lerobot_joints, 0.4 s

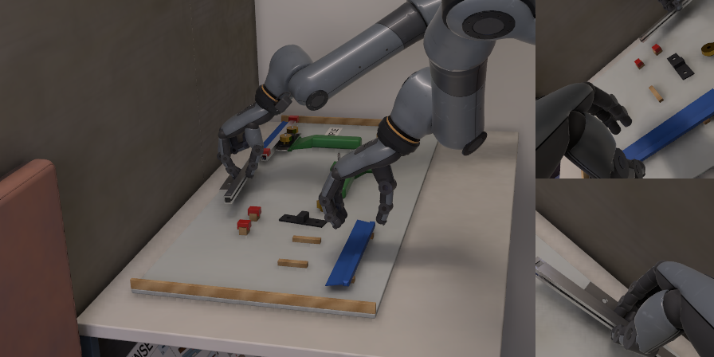R joints 88 35 -111 56 90 -30 43, 795 -163 57, 0 1 -100, 99 11 0, 9, tips 16 32 123, 24 57 125, 6 57 125, -13 41 57. L joints 110 60 -126 132 41 -55 117, 510 83 96, -1 0 -100, -100 -2 1, 46, tips 17 -16 124, 26 -78 125, 6 -78 124, -15 -79 121. Torso joints 633. Camera 238 1329 650, 30 -88 -36, -95 -30 -5
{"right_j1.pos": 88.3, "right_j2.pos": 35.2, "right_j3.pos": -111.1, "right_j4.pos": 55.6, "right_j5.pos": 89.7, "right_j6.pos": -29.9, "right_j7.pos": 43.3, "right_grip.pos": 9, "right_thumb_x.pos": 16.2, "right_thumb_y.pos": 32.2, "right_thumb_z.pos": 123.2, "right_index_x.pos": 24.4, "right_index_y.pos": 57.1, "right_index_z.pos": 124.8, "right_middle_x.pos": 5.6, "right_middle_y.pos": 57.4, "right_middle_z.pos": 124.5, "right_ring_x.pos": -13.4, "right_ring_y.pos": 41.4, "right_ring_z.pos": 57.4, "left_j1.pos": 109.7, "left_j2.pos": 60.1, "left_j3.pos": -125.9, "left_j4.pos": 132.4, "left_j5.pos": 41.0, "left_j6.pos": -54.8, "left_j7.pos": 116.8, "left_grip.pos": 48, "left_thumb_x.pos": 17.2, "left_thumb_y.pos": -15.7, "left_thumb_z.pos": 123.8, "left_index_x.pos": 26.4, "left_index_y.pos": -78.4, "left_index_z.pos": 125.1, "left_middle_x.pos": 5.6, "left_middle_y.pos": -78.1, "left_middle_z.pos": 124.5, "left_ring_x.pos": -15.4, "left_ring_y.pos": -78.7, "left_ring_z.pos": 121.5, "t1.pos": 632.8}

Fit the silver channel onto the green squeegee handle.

{"right_j1.pos": 82.8, "right_j2.pos": 53.3, "right_j3.pos": -95.1, "right_j4.pos": 69.7, "right_j5.pos": 106.2, "right_j6.pos": -33.2, "right_j7.pos": -3.6, "right_grip.pos": 0, "right_thumb_x.pos": 18.6, "right_thumb_y.pos": 51.3, "right_thumb_z.pos": 116.8, "right_index_x.pos": 23.3, "right_index_y.pos": 46.5, "right_index_z.pos": 120.8, "right_middle_x.pos": 5.6, "right_middle_y.pos": 48.4, "right_middle_z.pos": 120.5, "right_ring_x.pos": -13.3, "right_ring_y.pos": 41.8, "right_ring_z.pos": 57.1, "left_j1.pos": 109.6, "left_j2.pos": 60.2, "left_j3.pos": -126.0, "left_j4.pos": 132.5, "left_j5.pos": 40.8, "left_j6.pos": -54.8, "left_j7.pos": 116.9, "left_grip.pos": 48, "left_thumb_x.pos": 17.1, "left_thumb_y.pos": -15.8, "left_thumb_z.pos": 123.8, "left_index_x.pos": 26.5, "left_index_y.pos": -78.4, "left_index_z.pos": 125.1, "left_middle_x.pos": 5.6, "left_middle_y.pos": -78.2, "left_middle_z.pos": 124.4, "left_ring_x.pos": -15.4, "left_ring_y.pos": -78.7, "left_ring_z.pos": 121.4, "t1.pos": 632.8}
